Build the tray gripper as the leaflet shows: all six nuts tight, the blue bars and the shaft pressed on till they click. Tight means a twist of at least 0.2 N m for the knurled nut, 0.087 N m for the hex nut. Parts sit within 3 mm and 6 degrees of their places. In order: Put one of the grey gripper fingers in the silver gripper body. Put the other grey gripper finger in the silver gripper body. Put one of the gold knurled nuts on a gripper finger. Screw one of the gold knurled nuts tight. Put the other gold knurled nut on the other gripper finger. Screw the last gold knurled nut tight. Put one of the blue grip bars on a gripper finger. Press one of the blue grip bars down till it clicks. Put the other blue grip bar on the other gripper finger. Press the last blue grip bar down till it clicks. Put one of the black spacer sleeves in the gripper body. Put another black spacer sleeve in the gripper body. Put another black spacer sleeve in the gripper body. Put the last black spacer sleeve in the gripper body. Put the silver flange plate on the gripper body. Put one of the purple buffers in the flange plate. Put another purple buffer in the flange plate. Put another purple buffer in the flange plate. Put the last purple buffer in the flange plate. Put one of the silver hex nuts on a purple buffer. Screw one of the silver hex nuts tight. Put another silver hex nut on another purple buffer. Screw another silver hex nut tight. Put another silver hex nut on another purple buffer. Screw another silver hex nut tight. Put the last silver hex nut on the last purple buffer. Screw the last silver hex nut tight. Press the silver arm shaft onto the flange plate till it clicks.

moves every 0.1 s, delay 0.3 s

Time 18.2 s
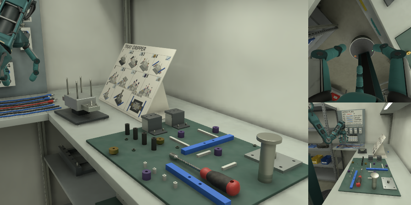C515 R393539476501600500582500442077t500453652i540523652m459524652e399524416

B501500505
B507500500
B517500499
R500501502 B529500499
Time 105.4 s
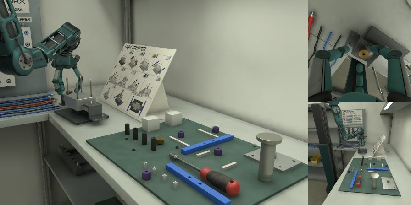C515 R410565555500600500563500422061t500462652i534520652m467519652e392527485

R506502502t500512500i490494500m510494500
R505502502500499500500t500511500i490494500m509495500
R503501501500495500500t500508497i489494496m511494496
R501500500500491500500t500501500i499499500m501499500
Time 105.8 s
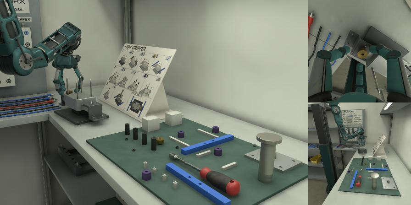C515 R411565555500600500563500422052t500466652i530517653m470517652e393527485

R500500500500488500500t500504499i495497498m505497498
R500500500500486500500t500513495i484491492m515491493
R500500500500486500500t500524488i472484482m527484482
R500499500500488500500t500519490i475485483m524486484
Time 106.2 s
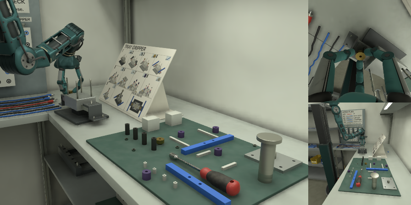C515 R412566556500600500568500426028t500477651i519511651m481511650e394526487

R500499500500493500500t500492503i503502502m495503503
Rt500490504i504502503m494504504
Rt500489505i505503503m493504504
Rt500495502
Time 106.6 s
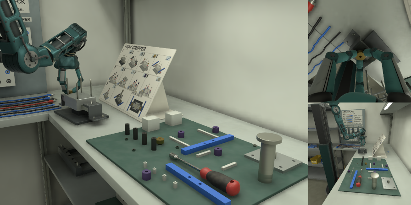C515 R412566555500600500580500440020t500484649i517510650m484509649e396525489

Rt500501500i501500500m499500500
Rt500503499i499499499m502499499
R500500501
R500501501
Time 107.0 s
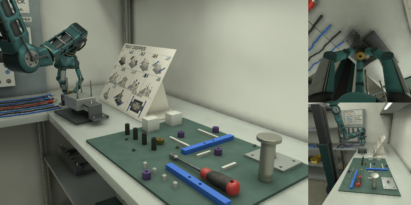C515 R412566555500600500582500442035t500474654i522513653m478513654e396525489

hold
hold
hold
Rt500506500i496497500m505497500
Rt500511500i491495500m510494500
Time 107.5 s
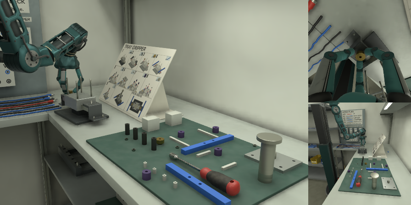C515 R412566556500600500582500442031t500476653i521512652m480512653e396525490

Rt500505498i495497498m506497498
Rt500512493i483490490m517490489
Rt500522485i470483477m531482476
R500500501500503500500t500528481i463479469m537479468
R500499501500516500500t500524484i466480473m534481473
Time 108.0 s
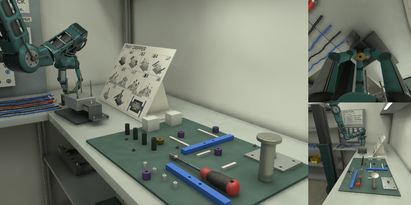C515 R412566556500600500581500442023t500482653i518510653m483510654e396525490

R500498500500529499500t500518489i472484480m528484480
R500498500500537499500t500517490i473484481m526485481
R500498500501536500500m526486482
R500498500501523500500t500520488i470483477m529484478
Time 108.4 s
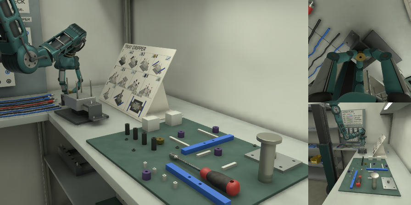C515 R412566556500600499572500431019t500485650i517510651m484509651e395525488

R500498500501509500500t500519489i471483479m528484480
Rt500517490i473484481m526486482
hold
hold
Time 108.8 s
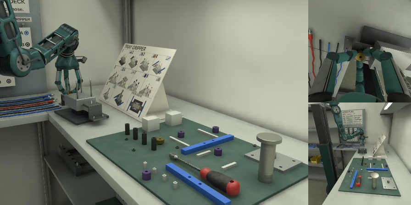C515 R412566556500600500539500408019t500484650i517510651m484509651e391527483

hold
R500497500
R500496499
hold
Rt500520488i470482477m529484478
Rt500523486i467481473m532482474
R500497500500500500500t500526484i464479469m535480471
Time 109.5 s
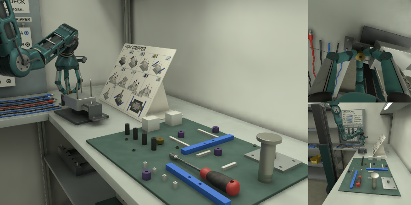C515 R412566556500600500539500408019t500484650i517510651m484509651e391527482

Rt500515492i478487486m522488486
Rt500501499i498499499m502499499
Rt500499500i501500500m499500500
R500497499t500498500i501501500m499501500
R500498499500493500500
R500500499500478500500
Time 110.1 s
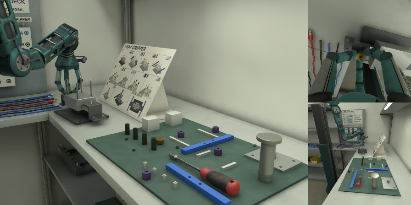C515 R412566556500600500539500408021t500483651i518510652m483510652e391527483

R500501500500467500500
R500501500499462500500
R500500500499468500500
R500500500500483501500m501500499
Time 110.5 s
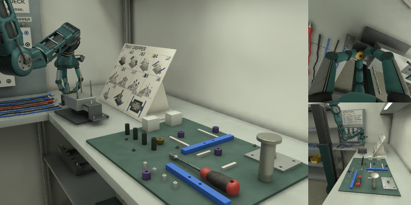C515 R412565556500600501556500417025t500482651i519511652m482510652e392527484

R500500500500495501500
hold
hold
hold
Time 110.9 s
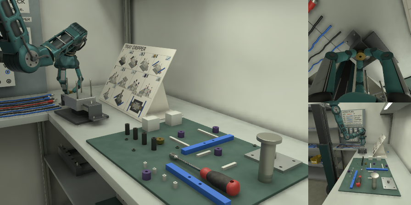C515 R412566556500600500582500442025t500481651i519511652m482511652e396525489

R500500500
R500501500m502499499
R500502500
hold
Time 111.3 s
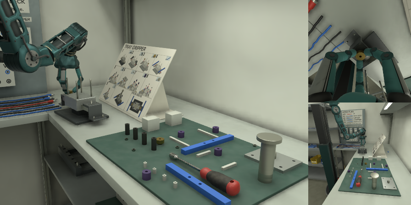C515 R412565556500600500582500442025t500481651i519511652m482511652e396525490

Rt500501499
hold
Rt500496502i500500501m498501501
Rt500495502i495497500
Rt500498501i494496499m501500500
Rt500512495i484491491m516491492
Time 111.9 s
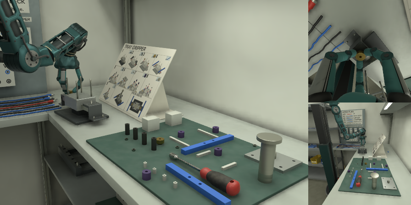C515 R412566556500600500582500442024t500482650i519511652m482510651e396525490

Rt500525487i471483479m530483480
R500500499500501500500t500529482i464479469m537479470
R499499499500502500500t500525484i466480471m535480472
R499499499500512500500t500523486i469482474m533481474
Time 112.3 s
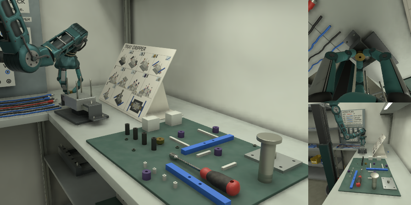C515 R412566556500600500582500442021t500482650i516509652m483510651e396525490

R499499499500526500500t500525484i466481470m536479470
R499498499500536500500i466481471
R499498499500538500500
R499498499500527500500
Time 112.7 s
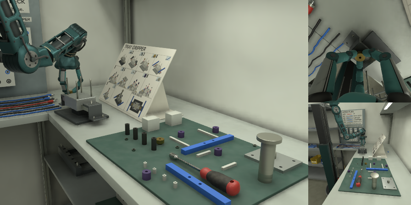C515 R413566556500600500574500433019t500484649i515509651m483510651e395525489

R498498499501512500500
hold
hold
Rt500516492i477488485m524486485
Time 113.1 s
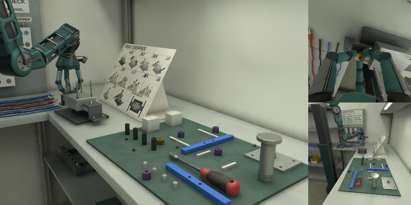C515 R413566556499600500540500408018t500484649i515509651m483510651e392527483

Rt500503499i496498498m505497498
Rt500499500i501500500m499500500
R498499499500497500500
R499499499500485500500
R500500499500471500500
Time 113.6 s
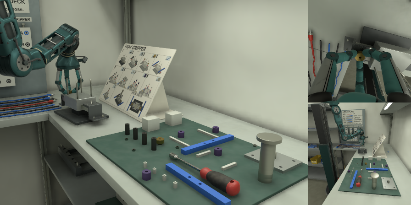C515 R413566556500600500539500408020t500483650i516509651m483510651e391527483

R500500499500463500500
R500499500500463500500i497498499
R500499501500477500500
R500500501500491500500t500502499i496498498
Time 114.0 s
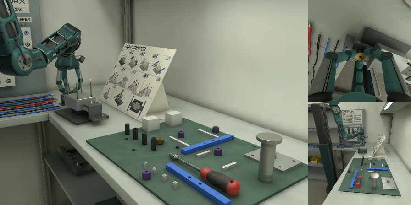C515 R412566556500600500557500418024t500482650i518510652m482510651e393527485

Ri496498498
Ri496497498
Rt500501500i493496497m505497498
Rt500511495i480488489m519489490
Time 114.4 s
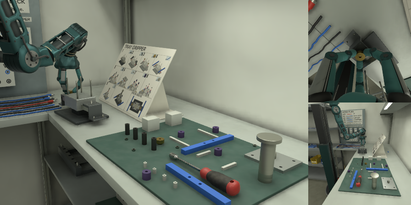C515 R412566556500600500582500442024t500482650i518510652m481511651e396525489

Rt500519490i472484481m527484482
R499499500500501500500t500520489i471483480m528484481
Rt500522487i469482476m530482478
Rt500517491i474485482m524486484
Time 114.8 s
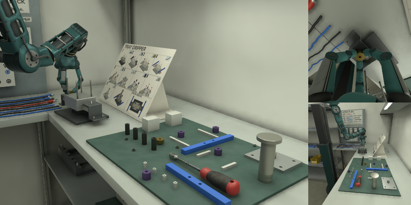C515 R413566556500600500582500442021t500483650i516509651m483510651e396525490

R500499500500502500500
R500499500500515500500
R500499500500529500500
R500499500500537500500
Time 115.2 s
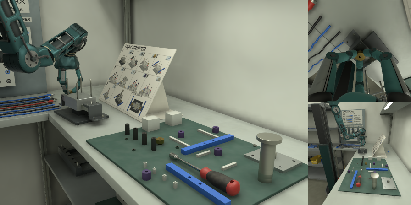C515 R412566556500600500581500441020t500484650i516509651m483510651e396525489

R500499500500536500500
R499499500500523500500t500518489i472483480m526485482
R499499500500509500500t500521487i469482476m529483478
Rt500524485i466480472m532481475
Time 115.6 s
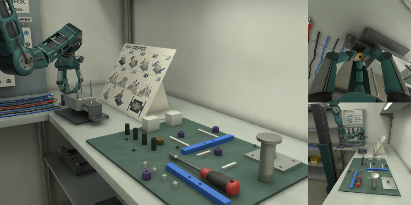C515 R412566556500600500551500414020t500484650i516509651m484510651e393527485

Rt500525484i464479470m534481473
Rt500520488i469482477m528484480
Rt500516491i474484482m523487485
Rt500508496i486491492m513493493
Rt500501500i499500500m501500500
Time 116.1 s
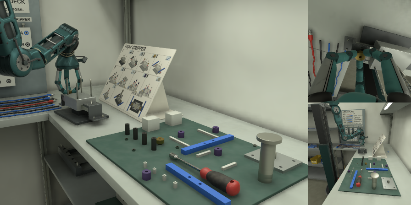C515 R412566556500600500539500408019t500484649i516509651m484509650e391527483

Rt500499500i501500500m499500500
hold
R500500500500491500500
R500500499500477500500i498499499
R500500500500466500500m502499499
R501500500500462500500t500501499i497498499
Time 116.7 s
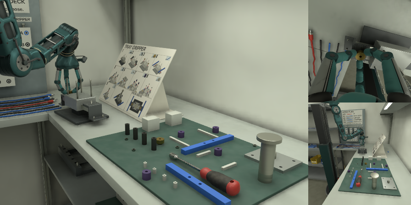C515 R412566556500600500539500408024t500482650i519511652m482510651e391527483

R500500501500469500500t500502499i496498499
R500500500500484501500
Ri497498499
Rm503498499
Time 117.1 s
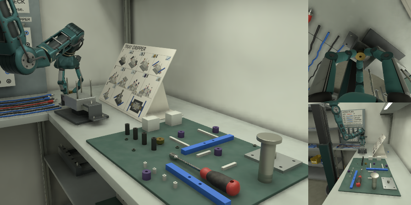C515 R412566556500600500573500432024t500482650i519511652m482510651e395526488

Rt500502499
Ri497498498
Rt500498501i495497498
Rt500507498i485491493m513492494
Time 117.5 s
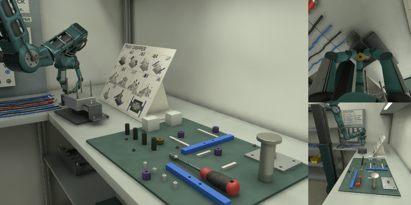C515 R412566556499600500582501443023t500482650i518510652m482510651e396525490

Rt500515493i475486485m524486486
R500500500500501500500t500520489i471483480m528484481
Rt500520489i471483479m528484480
Rm529483480
R500500499500503500500t500520488i471483478m529483478
R500500499500515500500i470483477m530482478
